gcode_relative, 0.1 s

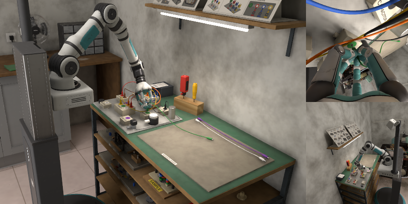R 537 -11 86, -3 -57 -82, -19 -81 56, 3, tips 0 -11 141, 10 -7 147, 8 5 144, -5 7 144, -10 -4 146. Base. Camera -353 -1459 817, 50 78 -38, 85 -53 2

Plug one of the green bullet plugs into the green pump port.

G91 G1 X0.5 Y-0.1 Z-2.2 A0.0 B0.0 C0.0 S34.4
